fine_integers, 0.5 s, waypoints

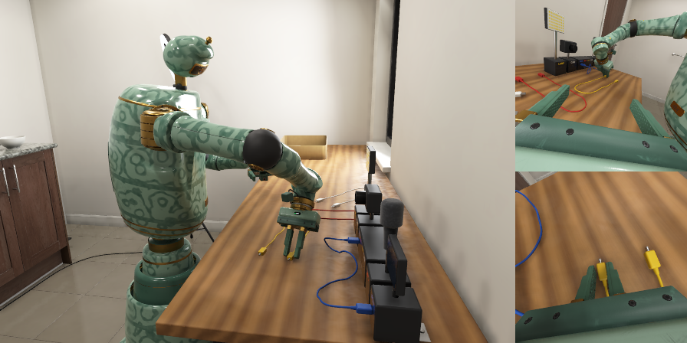R 433 -296 16, -26 -55 -80, -91 42 1, 19. L 381 155 115, 22 -97 -7, -98 -22 0, 110. Base. Camera 362 -1189 468, -2 97 -24, 100 1 -3
43284,-29601,1569,13794,-21479,4545,1950,38074,15456,11544,14331,-11454,13314,11000,0,0,0

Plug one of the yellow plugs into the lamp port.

43177,-29570,1527,13848,-21486,4440,0,38023,15458,11579,14327,-11459,13319,11000,-5,1,-1
